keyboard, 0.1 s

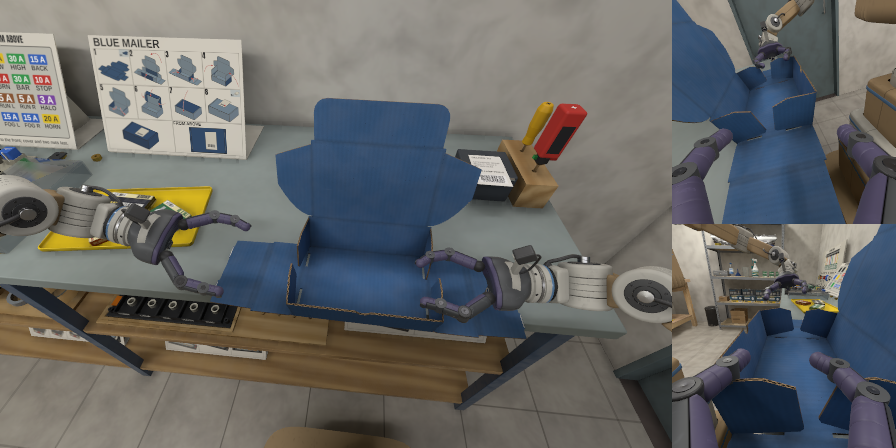R 148 413 259, -99 9 9, 10 1 100, 57, tips 0 -41 146, 0 33 146. L -178 393 293, 94 30 -14, -20 21 -96, 103, tips 0 60 146, 0 -59 147. Base. Head 6 47. Camera 1344, 0 73 68, 100 0 0

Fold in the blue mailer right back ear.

R> z5 L> d12 r3 w2 k3 q1 l1
